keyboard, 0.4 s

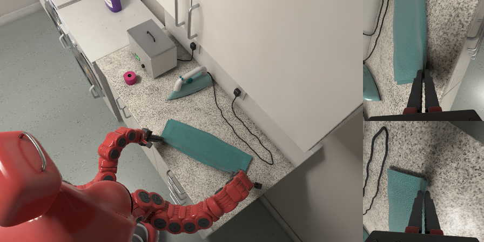R 277 1255 376, 13 91 40, -40 42 -82, 4. L -103 1259 568, 61 75 24, -38 54 -75, 4. Camera 1290, 0 88 47, 100 0 0

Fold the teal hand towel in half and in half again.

R> a1 r8 s2 z30 L> a3 r8 s2 e1 z30
